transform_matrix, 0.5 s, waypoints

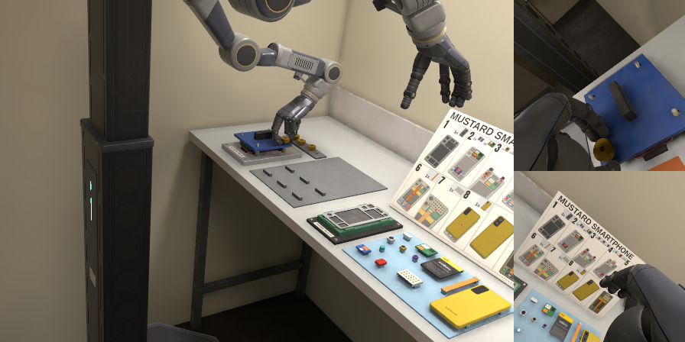R 355 -416 381, 0 0 -100, 100 0 0, 96, tips 15 -12 123, 21 106 124, 4 106 125, -13 107 122, -28 104 102. L 464 169 59, 0 0 -100, 100 4 0, 31, tips 20 -24 124, 24 -69 125, 7 -72 125, -10 -42 58, -22 -41 52. Base. Camera -489 -1119 679, 51 75 -42, 85 -51 10
right matrix: 0.000 1.000 -0.002 0.355 1.000 0.000 0.000 -0.416 0.000 -0.002 -1.000 0.381; gripper: 0.096; thumb: 0.015 -0.012 0.123; index: 0.021 0.106 0.124; middle: 0.004 0.106 0.125; ring: -0.013 0.107 0.122; little: -0.028 0.104 0.102
left matrix: -0.045 0.999 -0.001 0.464 0.999 0.045 -0.001 0.169 -0.001 -0.001 -1.000 0.059; gripper: 0.031; thumb: 0.020 -0.024 0.124; index: 0.024 -0.069 0.125; middle: 0.007 -0.072 0.125; ring: -0.010 -0.042 0.058; little: -0.022 -0.041 0.052
base: 0.000 0.000 0.000

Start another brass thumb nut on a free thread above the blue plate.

right matrix: 0.000 1.000 -0.001 0.355 1.000 0.000 0.000 -0.416 0.000 -0.001 -1.000 0.381
left matrix: -0.190 0.982 -0.001 0.465 0.982 0.190 -0.001 0.168 -0.001 -0.001 -1.000 0.067; gripper: 0.042; thumb: 0.015 -0.018 0.124; index: 0.024 -0.076 0.125; middle: 0.007 -0.076 0.126; ring: -0.010 -0.040 0.065; little: -0.022 -0.040 0.058
base: 0.000 0.000 0.001
